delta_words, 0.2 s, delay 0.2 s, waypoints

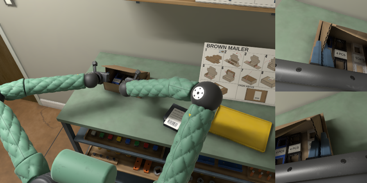R -57 1061 1095, 32 50 80, 92 4 -39, 2. L -268 1063 1175, 30 51 80, 94 -4 -33, 2. Base. Camera 2100, -5 73 69, 100 7 0

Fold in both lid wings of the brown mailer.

R right 6 up 30 away 14 tipnear 16 tipleft 6 close 2 L right 6 up 32 away 14 tipnear 16 ccw 1 tipleft 6 close 2 B499500500
